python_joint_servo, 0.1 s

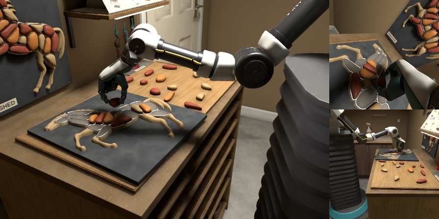R joints 32 -5 75 -3 -70 -2, 616 -187 83, 0 0 -100, 100 6 0, 20, tips 15 23 124, 15 71 125, 7 45 63, -10 43 56, -22 42 51. Torso joints 443. Base. Camera 335 569 471, 14 -87 -47, -99 -15 -1
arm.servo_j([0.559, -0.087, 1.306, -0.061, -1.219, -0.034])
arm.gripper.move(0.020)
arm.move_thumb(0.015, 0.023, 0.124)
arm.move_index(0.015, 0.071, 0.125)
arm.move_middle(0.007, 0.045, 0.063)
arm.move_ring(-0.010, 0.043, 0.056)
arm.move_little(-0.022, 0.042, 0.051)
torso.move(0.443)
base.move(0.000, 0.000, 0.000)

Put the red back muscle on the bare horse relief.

arm.servo_j([0.565, -0.090, 1.283, -0.040, -1.198, -0.063])
arm.gripper.move(0.005)
arm.move_thumb(0.016, 0.034, 0.122)
arm.move_index(0.017, 0.060, 0.123)
arm.move_ring(-0.011, 0.043, 0.056)
